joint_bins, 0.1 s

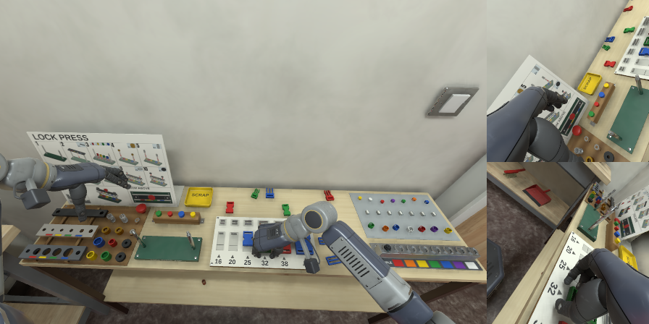R joints 54 33 -87 97 63 -75 -55, 374 -51 832, 0 0 -100, 0 100 0, 14, tips 15 27 125, 15 67 125, 7 44 74, -10 40 66, -22 39 59. L joints 79 50 -45 107 71 -102 -25, 408 367 1044, 0 0 -100, -87 50 0, 96, tips 15 12 123, 21 -106 124, 4 -106 125, -13 -107 122, -28 -104 102. Torso joints 617. Base. Camera 115 5 1482, 71 3 -70, 5 -100 0

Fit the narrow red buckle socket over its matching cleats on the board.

117 133 137 126 131 127 133 58 128 128 128 129 129 128 128 128 128 128 128 128 128 128 128 128 128 128 128 128 128 128 255 128 128 128 128 128 128 128 128 128 128 128 128 128 128 128 128 128 128 128
